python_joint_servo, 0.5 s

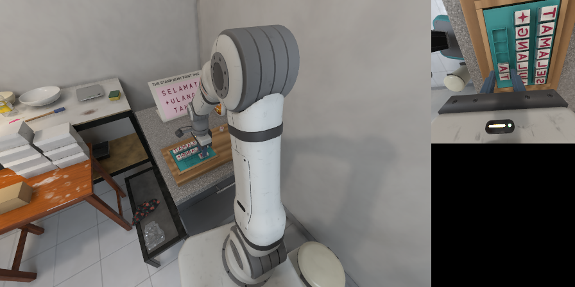R joints -6 15 121 0 44 -97, 480 44 86, 0 0 -100, 98 22 0, 34. Torso joints 474. Base. Head -17 46. Camera 0 127 637, 66 -20 -72, -29 -96 0
arm.servo_j([-0.103, 0.263, 2.116, 0.002, 0.765, -1.687])
arm.gripper.move(0.034)
torso.move(0.474)
base.move(0.000, 0.000, 0.000)
head.move(-0.299, 0.802)

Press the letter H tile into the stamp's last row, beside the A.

arm.servo_j([0.151, 0.267, 2.062, -0.003, 0.816, -1.394])
arm.gripper.move(0.033)
